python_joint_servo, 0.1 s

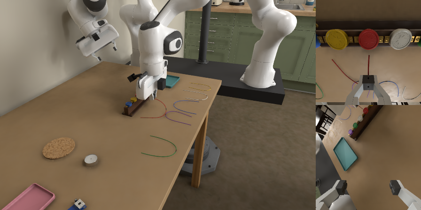R joints -10 -17 -6 159 50 54 92, 422 -367 953, 13 62 -77, 62 -66 -42, 80. L joints 60 39 -24 99 21 47 112, 581 -59 854, 0 0 -100, -100 7 0, 0. Camera 1285 251 1292, -78 -32 -53, -37 93 -2
right.servo_j([-0.177, -0.299, -0.098, 2.772, 0.864, 0.935, 1.610])
right.gripper.move(0.080)
left.servo_j([1.053, 0.687, -0.425, 1.723, 0.370, 0.812, 1.957])
left.gripper.move(0.000)

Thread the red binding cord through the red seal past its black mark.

left.servo_j([1.053, 0.695, -0.423, 1.709, 0.370, 0.819, 1.962])
left.gripper.move(0.002)
